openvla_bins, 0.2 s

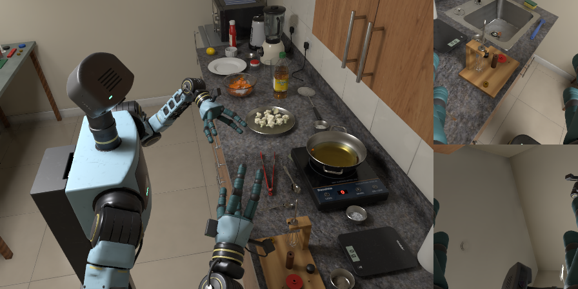R 50 86 731, 18 -84 51, -27 45 85, 112, tips 19 -66 131, 19 66 131, -19 66 131, -19 -66 131. L 36 -43 1153, 54 74 -39, -77 25 -59, 112, tips 19 66 131, 19 -66 131, -19 -66 131, -19 66 131. Base. Camera 1082, -6 -78 -62

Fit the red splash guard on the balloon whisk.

164 135 129 201 10 201 255 128 128 128 128 128 128 128 128 128 128 128 128 128 128 128 128 128 128 255 128 128 128 128 128 128 128 128 128 128 128 128 128 128 128
